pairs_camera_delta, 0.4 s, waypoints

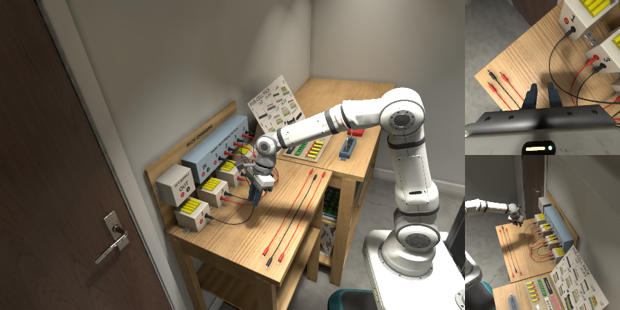R 73 162 1014, -20 88 43, -41 -47 78, 21. Base. Camera 821, -12 -83 -55

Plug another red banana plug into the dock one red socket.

position x=+39 y=+86 z=-57 rotation rx=-3.1 ry=-21.2 rz=-14.2 | base forward=+0 left=+0 turn_left=+0.0
